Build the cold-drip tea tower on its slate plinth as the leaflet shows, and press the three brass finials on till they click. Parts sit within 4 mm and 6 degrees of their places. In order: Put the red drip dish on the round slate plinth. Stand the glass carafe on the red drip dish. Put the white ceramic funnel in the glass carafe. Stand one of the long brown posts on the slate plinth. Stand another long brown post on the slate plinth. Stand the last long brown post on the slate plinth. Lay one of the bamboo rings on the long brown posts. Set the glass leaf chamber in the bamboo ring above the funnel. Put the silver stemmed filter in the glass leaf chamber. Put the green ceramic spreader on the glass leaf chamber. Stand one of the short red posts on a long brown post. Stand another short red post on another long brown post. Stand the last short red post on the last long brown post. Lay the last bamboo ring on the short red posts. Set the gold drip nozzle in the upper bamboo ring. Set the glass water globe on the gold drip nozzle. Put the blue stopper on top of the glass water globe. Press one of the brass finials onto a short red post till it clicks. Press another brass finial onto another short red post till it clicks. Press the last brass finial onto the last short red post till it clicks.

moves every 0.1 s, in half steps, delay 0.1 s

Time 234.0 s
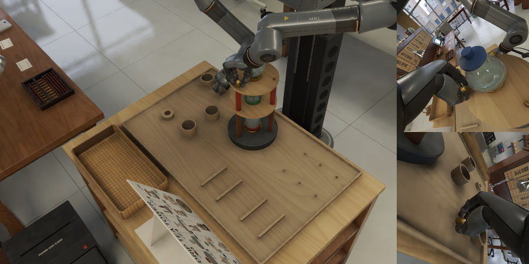C548 R499785559480594528420501440018t517530624i525565625m506565624r487541567e473673591 L510713490497600502578503438015t515470624i525438625m506438625r486457556e615648478

Rt500501500i500499500m500495500 Lt501511500i501488500m500489500r500501505
Rt500502499i500499500m500499500 Lt501508500i501492500m500493500r500500506
Rt501509498i500497499m500498499r500500499 Lt501503501m500497501r500501506
Rt501515495i499494498m500496497r500500497
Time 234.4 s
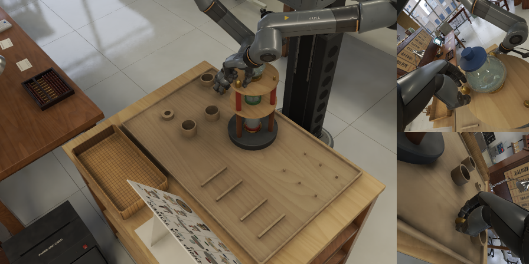C548 R499785559480594528420501440014t517531624i525563625m506561625r487541567e473673591 L510713490497600502578503438034t516479623i526428624m506429624r487458561e615648478

Rt502518494i499492497m500494497 Lr500502504
R500486500i499491497m500493497r500500497 L500488500
R502458500t502515495r500500497 L500466500
R508428496r500500497 L502456496
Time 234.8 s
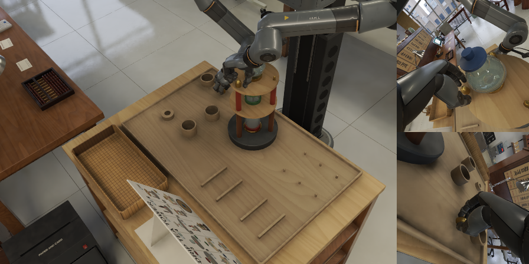C548 R499784559480594528420501440011t517534623i525563625m506562624r487541564e473673592 L510712490497600502578503438034t516479624i526428624m506428625r487460566e615648478

R518408489r500500497e492442500 L506462490
R525398483e498436494 L513468471500496500500
R531398479r500500497e500440496 L523468441500490498500e510494506
R537402476e504450494 L534480420500486498500e525484513
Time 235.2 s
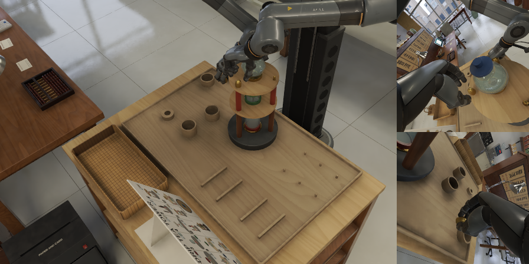C548 R502766557480594528420501440011t517534623i525563625m506562624r487541560e471661592 L511703487497600502579503439034t516478624i526428624m506428625r487460566e617645479

R541404472e510454490 L544504412500482498500e527482515
R545406470m500492497r500501498e513460487 L550522412498482498500
R547406468e519462483 L554538413498482496500
R548410466500490500500 L552544415498482498500
